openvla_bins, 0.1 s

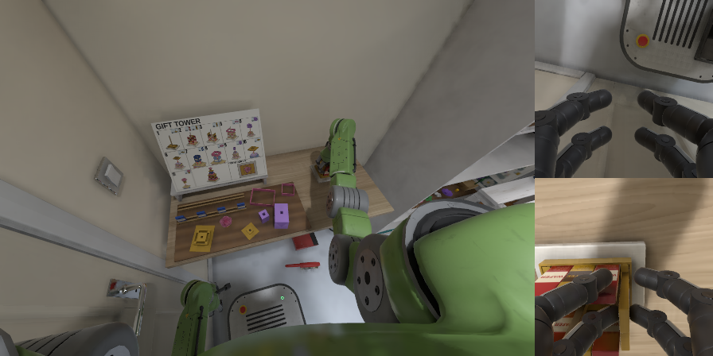R 285 -50 884, 1 52 85, -97 20 -11, 17, tips 18 -17 147, 18 16 146, -18 11 147, -18 -10 147. L -225 523 768, 0 60 80, 43 73 -54, 21, tips 18 18 146, 18 -18 147, -18 -18 147, -18 18 147. Base. Head -14 53. Camera 1619, 0 -60 -80

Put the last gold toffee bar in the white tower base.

128 129 129 128 128 128 35 128 128 128 128 128 128 128 128 128 128 128 128 128 128 128 128 128 128 42 128 128 128 128 128 128 128 128 128 128 128 128 128 128 128 128 128
